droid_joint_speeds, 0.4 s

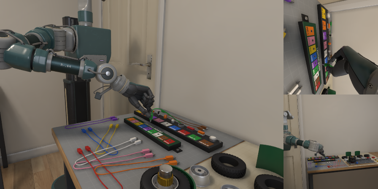R joints 77 47 -97 113 68 -23 -50, 525 18 77, 67 21 -71, -31 95 0, 0, tips 16 36 124, 16 57 126, 7 45 65, -10 43 58, -22 41 52. Torso joints 638. Base. Camera 980 -445 293, -72 66 -21, 67 74 3

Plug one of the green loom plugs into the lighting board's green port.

[-0.07, 0.05, -0.06, 0.00, -0.18, 0.21, -0.08, 1.00, 0.000, 0.000, 0.000, 0.000, 0.000, 0.000, 0.000, 0.000, 0.000, 0.000, 0.000, 0.000, 0.000, 0.000, 0.000, 0.005, 0.000, 0.000, 0.000]
